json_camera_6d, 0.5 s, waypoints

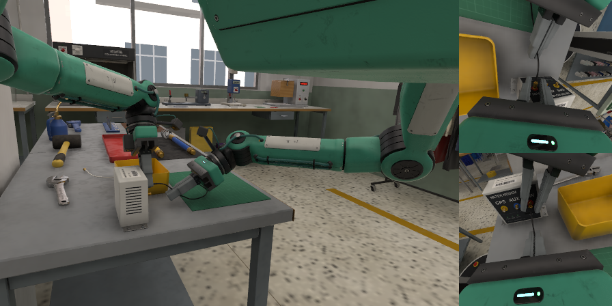R -139 99 719, -81 53 -25, -42 -21 88, 1. L -191 68 689, 14 98 -15, 41 -20 -89, 18. Base. Camera 296, 5 -97 -23
{"right": {"position": [-0.139, 0.099, 0.719], "rotation": [-0.415, -0.819, -0.397, -0.419, -0.215, 0.882], "gripper": 0.001}, "left": {"position": [-0.191, 0.068, 0.689], "rotation": [0.902, -0.057, 0.428, 0.410, -0.197, -0.891], "gripper": 0.018}, "base": [0.000, 0.000, 0.000]}

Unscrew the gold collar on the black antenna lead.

{"right": {"position": [-0.139, 0.099, 0.719], "rotation": [-0.415, -0.818, -0.398, -0.419, -0.216, 0.882], "gripper": 0.000}, "left": {"position": [-0.190, 0.068, 0.689], "rotation": [0.903, -0.061, 0.426, 0.380, -0.353, -0.855], "gripper": 0.000}, "base": [0.000, 0.000, 0.000]}
